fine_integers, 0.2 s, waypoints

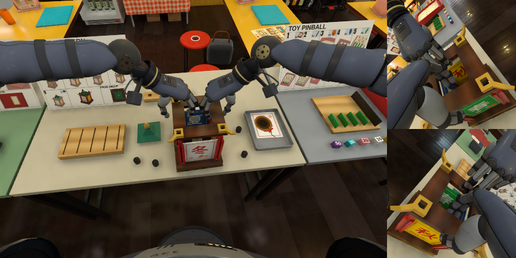R 495 -76 229, 0 0 -100, -14 99 0, 33, tips 16 23 124, 23 72 126, 6 71 125, -10 43 56, -22 42 51. L 478 46 248, 0 0 -100, -14 99 0, 52, tips 15 -13 124, 23 -80 125, 6 -80 125, -10 -40 66, -22 -39 60. Base. Head 0 56. Camera 122 -1 693, 56 0 -83, 0 -100 0
49469,-7562,22933,2133,-31331,46,3317,1582,2327,12411,2344,7161,12566,561,7127,12539,-1004,4314,5572,-2205,4179,5066,47843,4560,24835,-2244,31335,-10,5216,1458,-1295,12393,2334,-8001,12508,647,-8020,12513,-1004,-4043,6601,-2154,-3875,5975,0,0,0,-19,9784

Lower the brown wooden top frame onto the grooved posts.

49466,-7449,22997,1994,-31315,3,1869,1817,5100,11529,2185,5683,12187,524,5632,12017,-1015,4337,5561,-2158,4186,5096,47797,4491,23469,-2485,31296,-1,5213,1461,-1396,12394,2333,-8008,12507,646,-7923,12511,-1007,-4051,6611,-2131,-3871,5977,-2,-3,-2,-23,9783
